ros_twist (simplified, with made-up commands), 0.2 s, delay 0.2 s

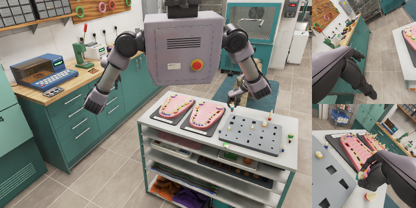R 399 -407 105, 0 1 -100, 25 97 1, 12, tips 14 27 124, 22 63 125, 5 45 63, -12 42 56, -28 40 51. L 445 380 298, 0 0 -100, -100 0 0, 96, tips 15 12 123, 26 -105 124, 5 -106 125, -16 -106 122, -40 -102 103. Base. Camera -872 98 922, 85 2 -52, -1 -100 -5

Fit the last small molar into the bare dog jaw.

right_twist: {linear: {x: 0.211, y: 0.087, z: -0.047}, angular: {x: 0.02, y: 0.01, z: -0.94}}
right_gripper: {position: 0.000}
right_thumb: {thumb_x: 0.000, thumb_y: 0.000, thumb_z: 0.000}
right_index: {index_x: 0.000, index_y: 0.000, index_z: 0.000}
right_middle: {middle_x: 0.000, middle_y: 0.000, middle_z: 0.000}
right_ring: {ring_x: 0.000, ring_y: 0.000, ring_z: 0.000}
right_little: {little_x: 0.000, little_y: 0.000, little_z: 0.000}
left_twist: {linear: {x: 0.000, y: 0.000, z: 0.000}, angular: {x: 0.00, y: 0.00, z: 0.00}}
left_gripper: {position: 0.096}
left_thumb: {thumb_x: 0.000, thumb_y: 0.000, thumb_z: 0.000}
left_index: {index_x: 0.000, index_y: 0.000, index_z: 0.000}
left_middle: {middle_x: 0.000, middle_y: 0.000, middle_z: 0.000}
left_ring: {ring_x: 0.000, ring_y: 0.000, ring_z: 0.000}
left_little: {little_x: 0.000, little_y: 0.000, little_z: 0.000}
cmd_vel: {linear: {x: 0.000, y: 0.000}, angular: {z: 0.00}}
